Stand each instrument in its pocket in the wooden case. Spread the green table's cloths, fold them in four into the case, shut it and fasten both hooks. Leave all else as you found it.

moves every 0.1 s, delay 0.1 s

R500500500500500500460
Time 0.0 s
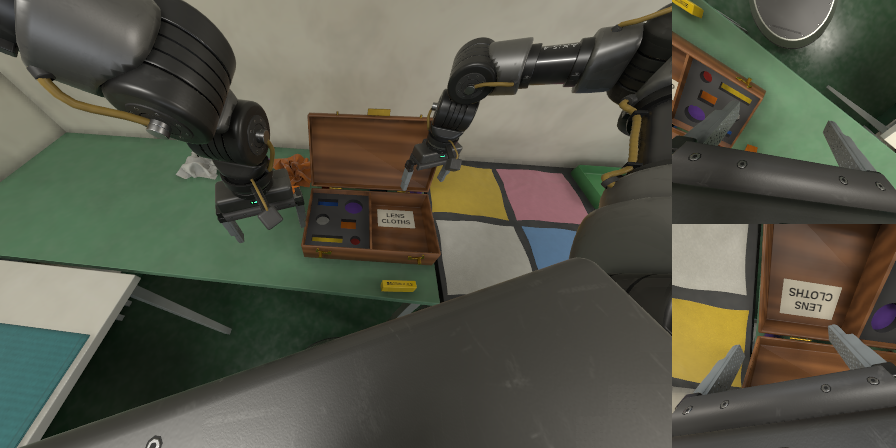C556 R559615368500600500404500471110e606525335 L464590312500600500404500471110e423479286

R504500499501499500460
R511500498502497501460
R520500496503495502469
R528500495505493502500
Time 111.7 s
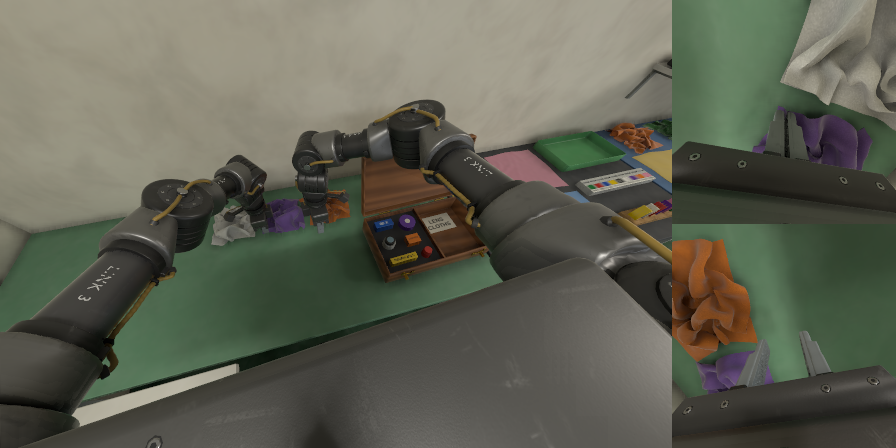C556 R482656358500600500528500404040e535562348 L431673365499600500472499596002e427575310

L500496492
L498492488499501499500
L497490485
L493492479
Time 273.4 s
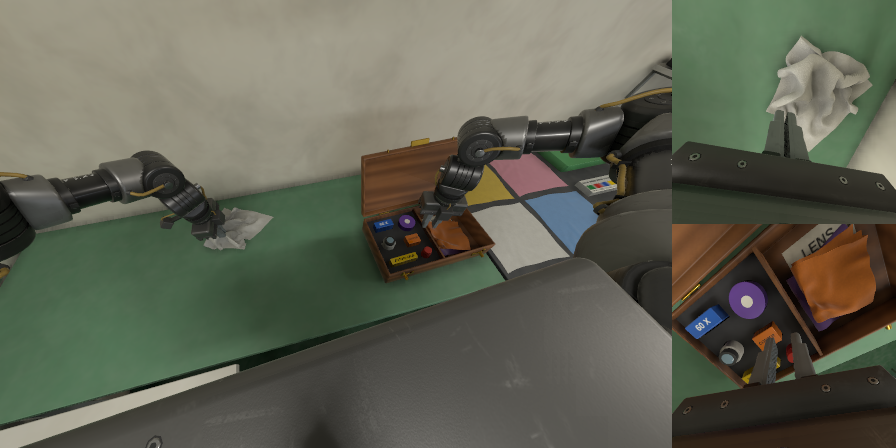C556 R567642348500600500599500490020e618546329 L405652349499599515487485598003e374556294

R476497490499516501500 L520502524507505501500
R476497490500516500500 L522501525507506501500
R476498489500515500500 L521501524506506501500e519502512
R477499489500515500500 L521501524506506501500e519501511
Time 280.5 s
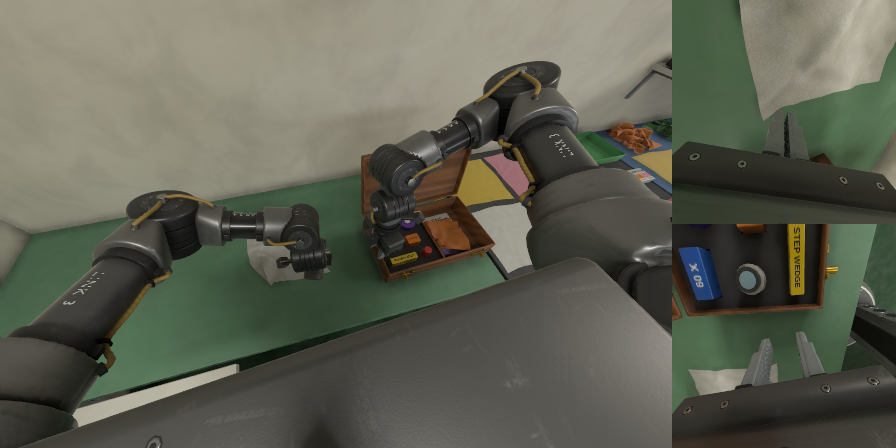C556 R526642327500600500544500410032e575548350 L482661328505594535507465593003e422579308

R489505500500502500500 L477498496494487498500e487482504
R486506500500502500500 L477498496494487498500e486483503
R483508500500502500500 L478498496494488497500e483488500
R481509500500503500500 L478498496495488497500
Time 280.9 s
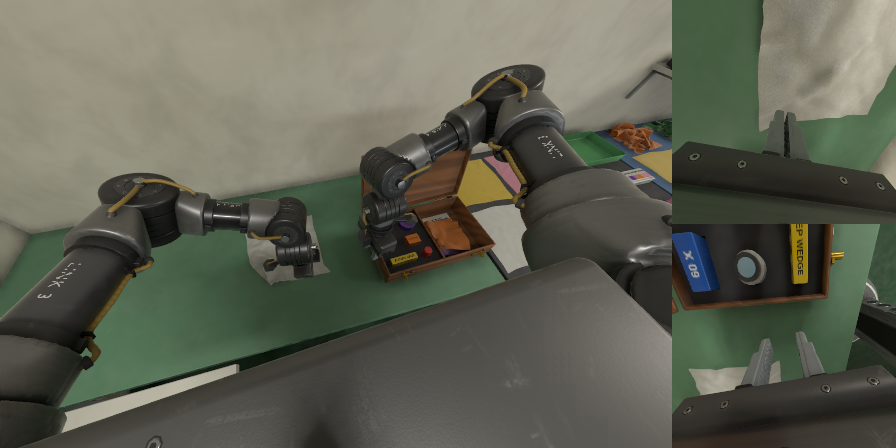C556 R521645327500600500541500409032e571549350 L473660326502596528488473595003e417571310

R479509500500503500500 L478498496495488498500
R479509501500503500500 L478498496494488498500
R479510501500502500500 L479498496494488498500
R480510501500502500500 L479498496495488498500
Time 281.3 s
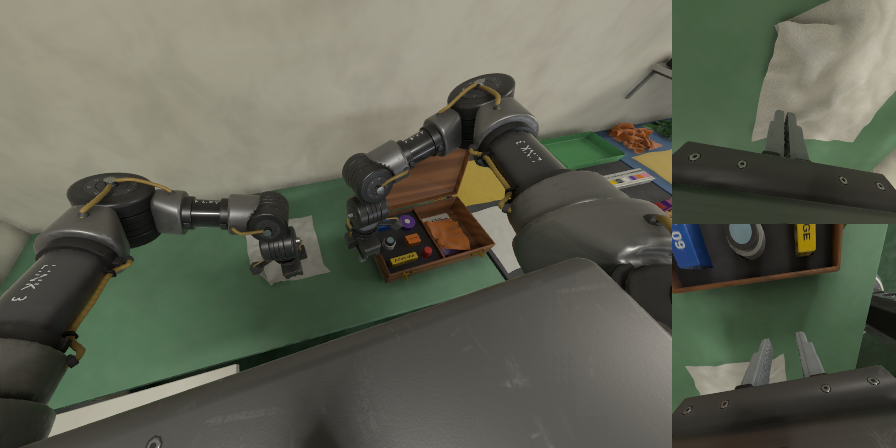C556 R512649327500600500537500407032e562553351 L464659325501598520471481594003e408569308

R480510501500503500500 L479498496495488498500e481492496
R480510501 L478498496495487497500e483486497
R480510501500502500500 L478498496494487497500
R480510501500502501500 L479498496494488498500
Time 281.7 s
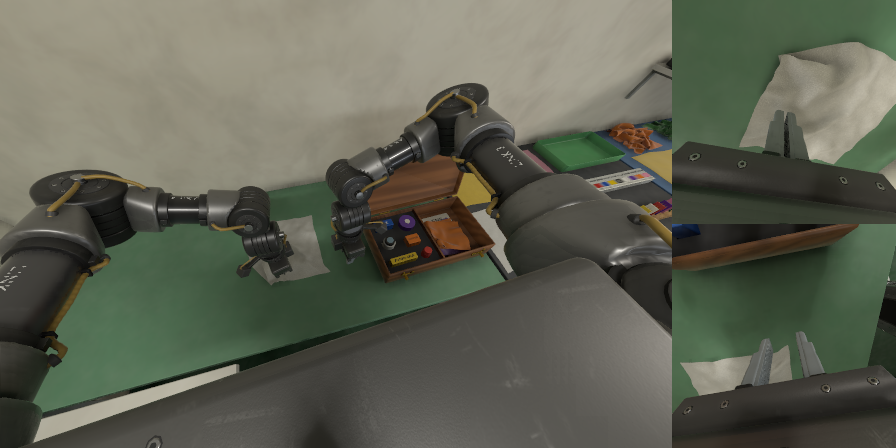C556 R503653328500600500535499406032e553556351 L455658323502599514453489588003e400566306

R479510501501503501500 L478500496495488498500
R480510501501503500500 L476503496495488499500
R480510501500502500500 L474506496495488499500
R480509501500502500500 L473508496495488500500
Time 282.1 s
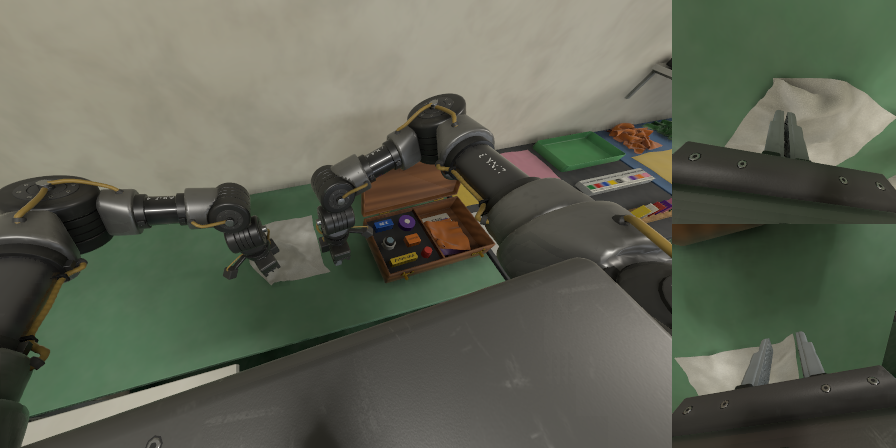C556 R495657328500600500531500405032e545560350 L445659322502600506438497578003e391565303

R482508501500502500500e481504496 L475508497496488500500
R485507501 L479507497496490500500
R489505501500501501500 L484505498497493500500
R493504500 L489504498498495500500
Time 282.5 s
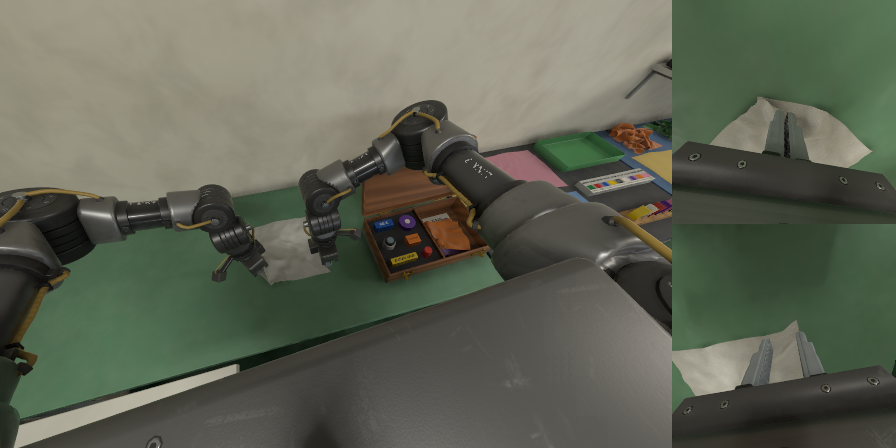C556 R488661329500600500529500404032e538563348 L435662321502600500426501568003e384567299

R496502500500501500500 L494502499
hold
hold
hold
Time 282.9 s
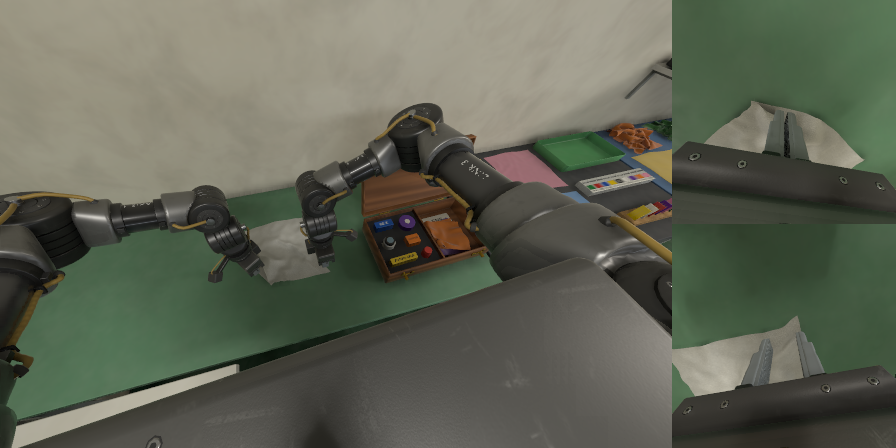C556 R486661329500600500528499404032e536564348 L433663320502600499424502565003e382568297

hold
hold
L501500500
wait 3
R497509499501500500500 L499507503500500502500
R495517498 L498514506501500502500e509505504
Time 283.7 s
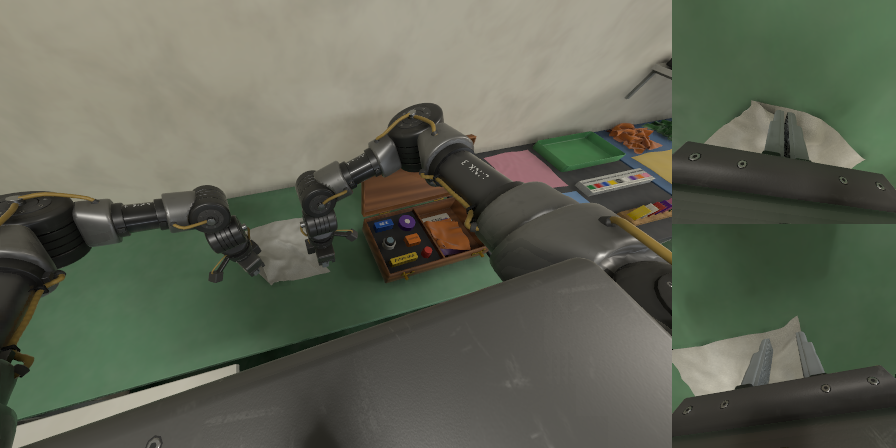C556 R486661329500600500527500404032e536564348 L433663321502600499424502565003e382568297

R495521498 L498518506
R496521499 L499517505
R497517499 L500515502500500501500
R499512500 L500511500
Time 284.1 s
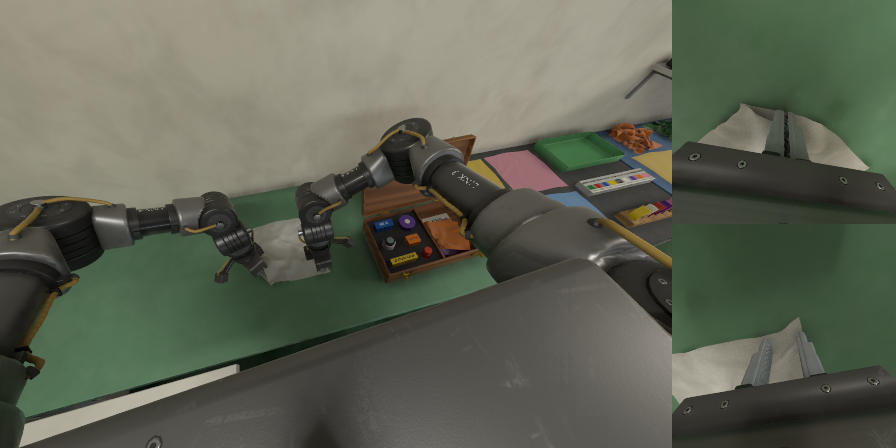C556 R484670328500600500528500404032e534570346 L432671323500600500424500565003e385571298

R500508501 L500507500
R501506500 L500505500
hold
hold
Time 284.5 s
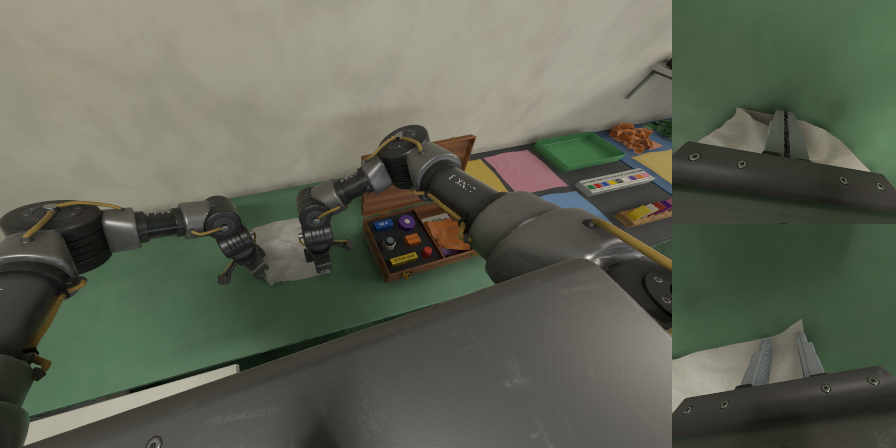C556 R484674328500600500528500404032e533573345 L432673323499600500424500565003e387574298

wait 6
R500501500 L499501500
hold
R501501500500499500500 L500501499
L500502499500502499500
R503502500 L501502499500504499500
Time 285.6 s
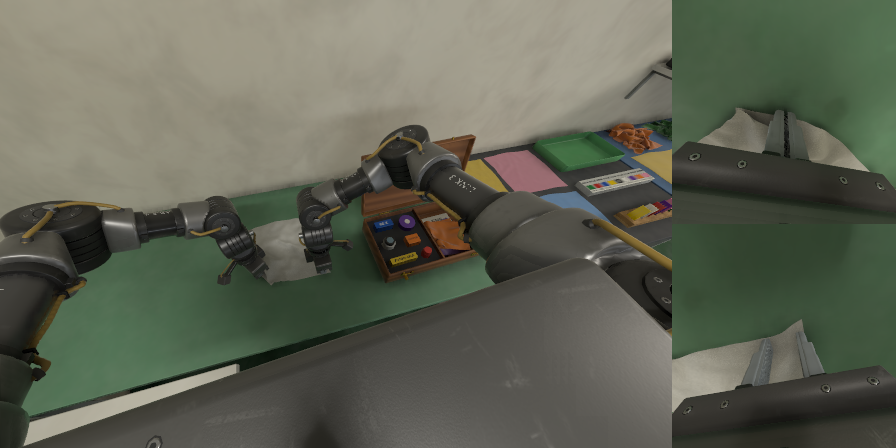C556 R484674328500600500528500404032e533573345 L432674323499600500424500565003e386574298

R505502500 L501501498500505500500
R507501499 L502501497500507500500
R508501498 L503501496500509500500
R509502498 L503502495500510500500
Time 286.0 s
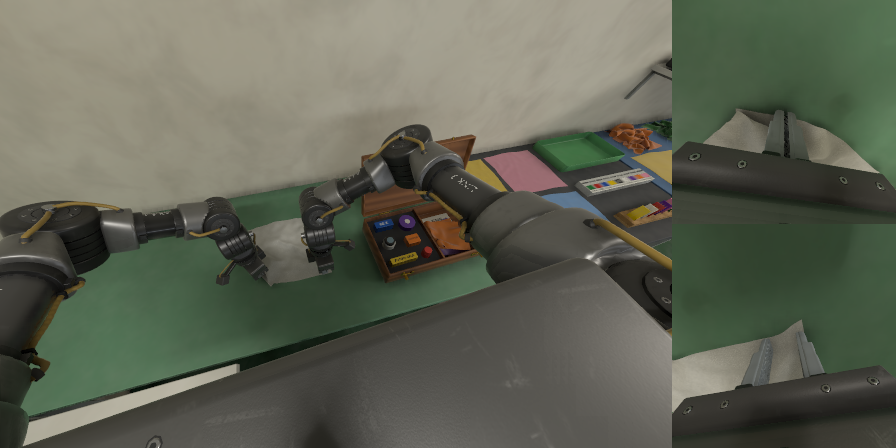C556 R486674328500600500528500404032e535573345 L433674322500600500429500571003e386574298

R509502497 L503501495500510500500
R509501496 L503501494499510500500
R509501496 L504501493499510500500
R510502496 L505501492500510500500
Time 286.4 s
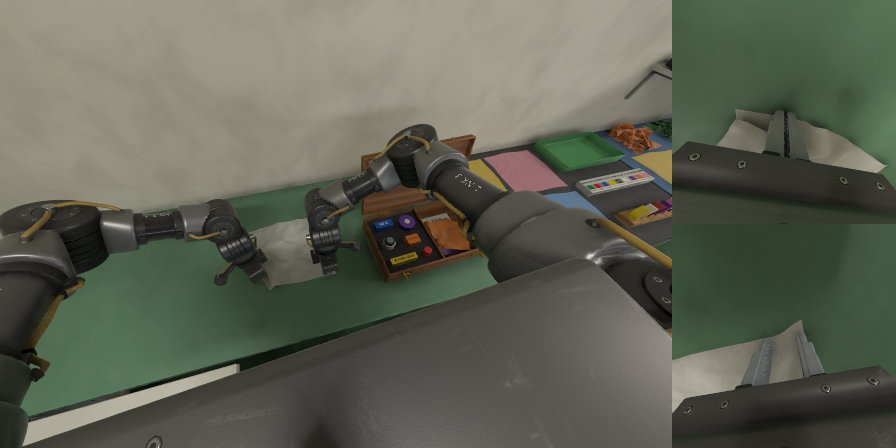C556 R489674327500600500528500404032e538573346 L434674320500600500440500580003e386573298

R510502495 L505501492500510500500
R510501494 L505501492500510500500
R510501494 L506501492500510500500
R510501494 L506501492500510500500
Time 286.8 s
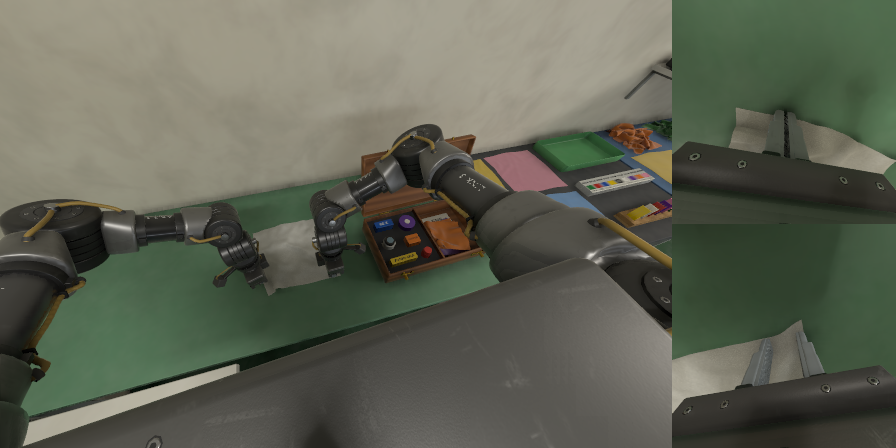C556 R493674325500600500528500404032e541573346 L436674317500600500452500588003e386573298

R510502494 L506502491499510500500
R509502494 L506501491499510500500
R509501494 L505501491500509500500
R507501495 L504501493500507500500
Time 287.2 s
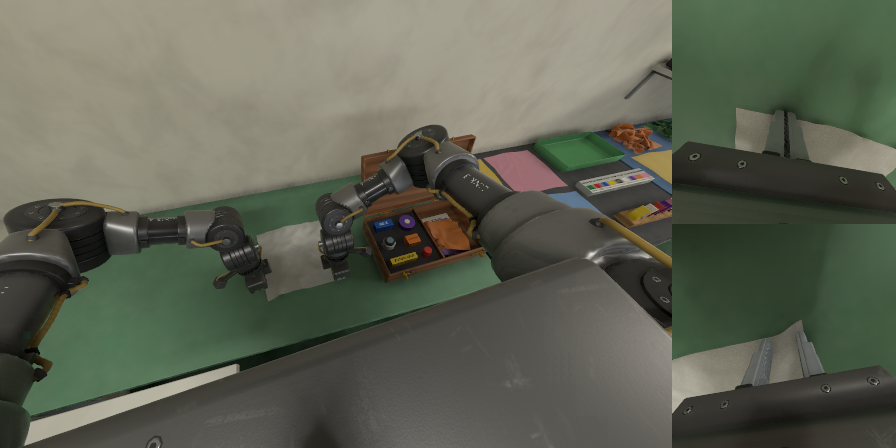C556 R497674323500600500528500404032e544574347 L438674314500600500465500594003e387573299

R505502496 L503501495500505500500
R503502498 L503501497
hold
hold
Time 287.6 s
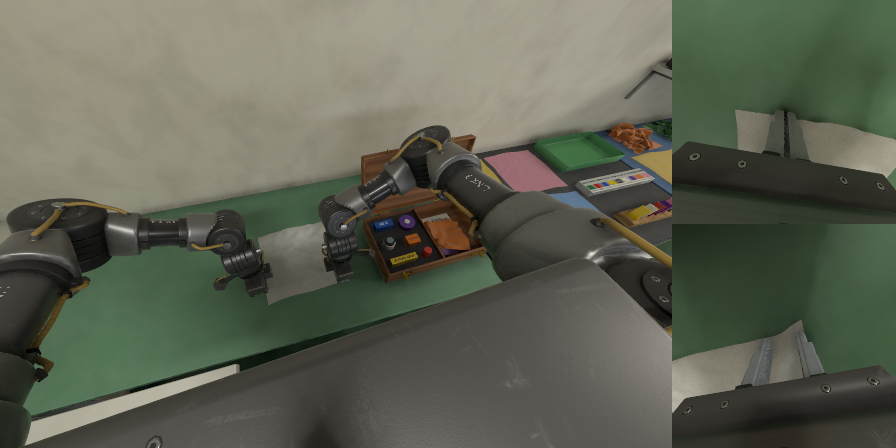C556 R499674321500600500528500404032e546574347 L439674312500600500472500596003e388573299

hold
R501498499 L500497500499501500500
R501493499499500500500 L500492500
R500484500 L500484500
R500479501 L500479500500500501500
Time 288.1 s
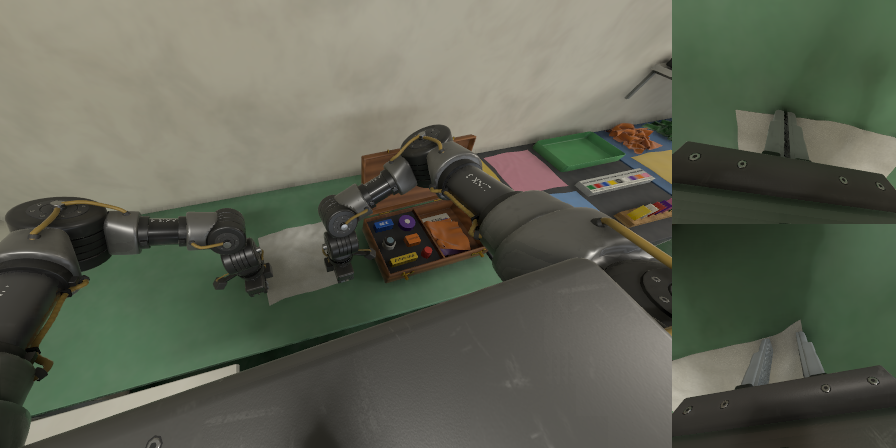C556 R499672321500600500528500404032e546573347 L440672311501600500473501596003e388572299

R500485500 L500485499
R500494500
L500500500
hold
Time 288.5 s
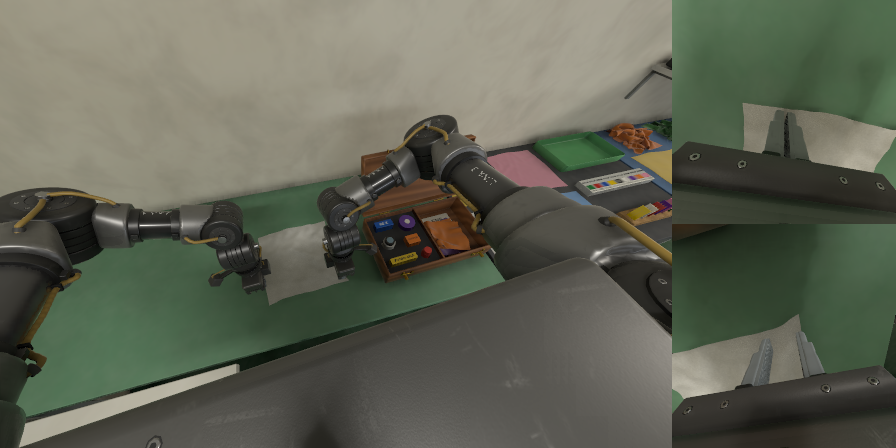C556 R499666321500600500528500404032e546569348 L439666311500600500473500596003e387569300

hold
hold
R499496503 L499496503500500500529
R496491508501501500500 L499492507
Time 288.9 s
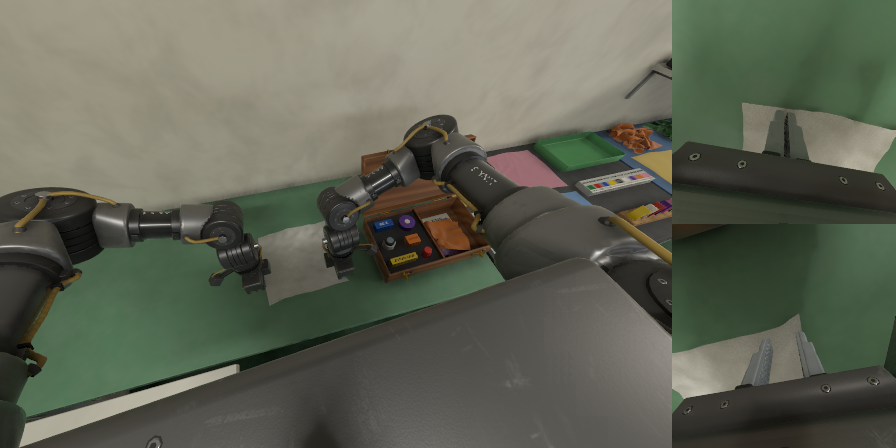C556 R499666321500600499528499404032e546569348 L439666311500600499473500596003e387569300

R494487516 L497489513
R492487522 L496488518
R490490530 L494489525
R489494536 L493493531501500499500
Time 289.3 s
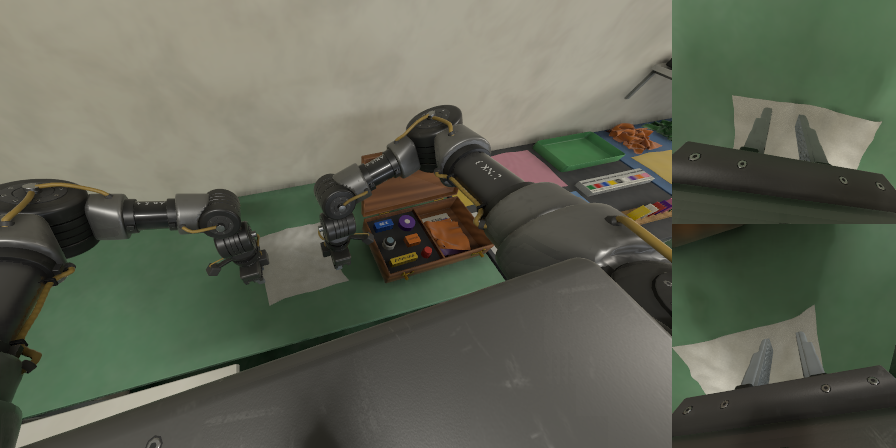C556 R496661329500600500527500404032e546565349 L438662318500600499473500596032e387565301

R488497540e494491501 L492497534
R487499540e493490501 L491499534500500500500
R487500540 L491500534e513495508
R488500540 L491500534e514494508
